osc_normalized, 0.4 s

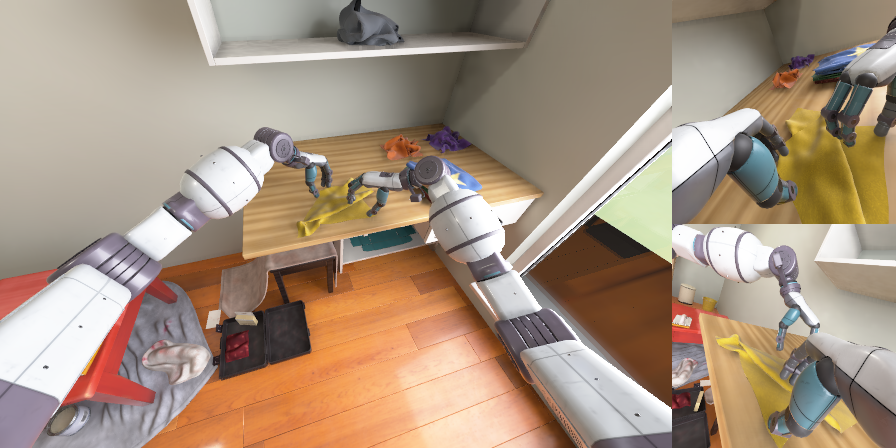R 817 -85 836, 6 38 -92, 48 80 36, 57, tips 21 15 153, 29 92 154, 6 92 154. L 894 53 850, -4 -19 -98, -86 51 -6, 44, tips 21 -26 153, 30 -90 155, 6 -90 154. Base. Head 0 46. Camera 228 0 1350, 69 0 -72, 0 -100 0

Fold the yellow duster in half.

[-0.020, -0.013, -0.026, -0.113, 0.056, 0.063, 0.17, 0.001, 0.040, 0.006, 0.000, 0.000, 0.000, 0.000, 0.000, 0.000, -0.280, 0.087, 0.058, 0.012, -0.016, -0.207, 0.25, 0.000, 0.000, 0.000, 0.000, 0.000, 0.000, 0.000, 0.000, 0.000, 0.000, 0.000, 0.000, 0.000, 0.000]
